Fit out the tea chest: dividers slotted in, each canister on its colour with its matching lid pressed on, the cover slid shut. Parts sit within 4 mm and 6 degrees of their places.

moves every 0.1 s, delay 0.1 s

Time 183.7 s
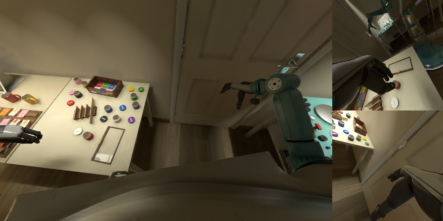C556 R585619346500600501457499590096t515488623i521606624m504606625e606594259 L356625296506600502404506471013t515467624i523440625m506439626e369555241 E491557

B546490495
B554488494
B560487494
B563487493
B563487493
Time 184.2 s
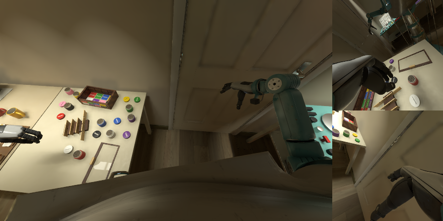C556 R585620346500600500457500590096t515488623i521606624m504606625e605594258 L356625295506600501404506471013t515467624i523440625m506439626e369554239 E491557

B561487493
B558488494
B552489495
B544491495
B534493496
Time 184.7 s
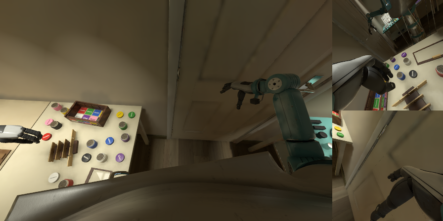C556 R585620346500600500457500590096t515488623i521606624m504606625e605594257 L356626295506600501404506471013t515467624i523440625m506439626e369554239 E491557

B523495497
B512498499
hold
hold
hold
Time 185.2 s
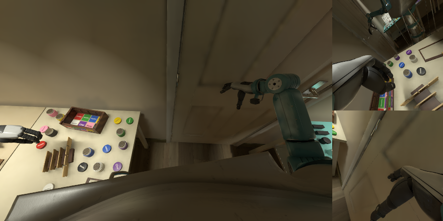C556 R585620346500600500457500590096t515488623i521606624m504606625e605594258 L356626295506600501404506471013t515467624i523440625m506439626e369554240 E491557

hold
hold
hold
hold
R500501500 L500501500
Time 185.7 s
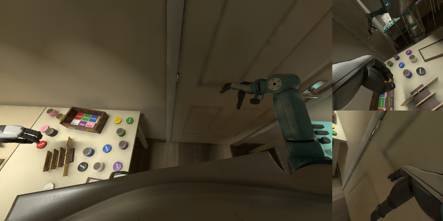C556 R585620346500600500457500590096t515488623i521606624m504606625e605594258 L356626295506600501404506471013t515467624i523440625m506439626e369554240 E491557

R500505500e505501499 L500505500e501508499
R500512500e509504499 L500512500e501519498
R500519500e511510499 L500519500e501527498
R500525500e510514499 L500525500e502531499
R500527500e509515499 L500527501e502532500
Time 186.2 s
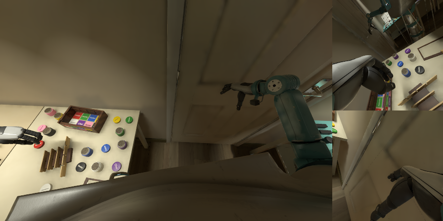C556 R585621345500600500457500590096t515488623i521606624m504606625e608591257 L356626294506600501404506471013t515467624i523440625m506439626e369556238 E491557

R500525500e507516499 L500525500e501530500
R500523500e506516500 L500522500e500526499
R500521500500500500500e506516501 L500521500e500524499
R500520500e506515501 L500520500e500524499
R500520500e506515500 L501520500e500525499
